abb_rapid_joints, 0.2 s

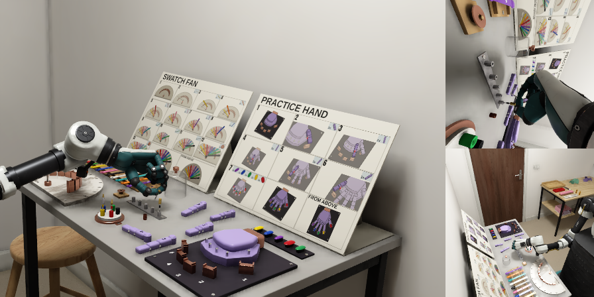R joints 14 0 93 -42 -53 -14, 543 -354 52, 17 -77 -62, 99 13 11, 0, tips 17 37 106, 19 51 107, 7 44 67, -10 41 60, -21 41 54. Torso joints 320. Base. Camera -200 -1371 509, 65 71 -26, 75 -66 5
MoveAbsJ [13.7,-0.2,93.4,-42.3,-52.7,-13.7], vmax, fine, tool0;
g_MoveTo 0.0;
Set_thumb [17.3,37.1,106.3];
Set_index [19.2,51.2,107.5];
Set_middle [6.8,44.3,67.0];
Set_ring [-9.9,41.0,60.4];
Set_little [-21.3,40.7,54.2];
Set_torso [320.3];
Set_base [0.0,0.0,0.0];

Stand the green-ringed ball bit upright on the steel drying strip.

MoveAbsJ [11.0,0.3,93.7,-42.3,-46.4,-21.0], vmax, fine, tool0;
g_MoveTo 0.5;
Set_thumb [17.5,38.8,105.3];
Set_index [19.6,48.3,105.6];
Set_middle [6.8,44.5,66.7];
Set_ring [-10.0,41.0,60.6];
Set_little [-21.6,40.5,53.5];
Set_base [-0.1,0.0,0.0];
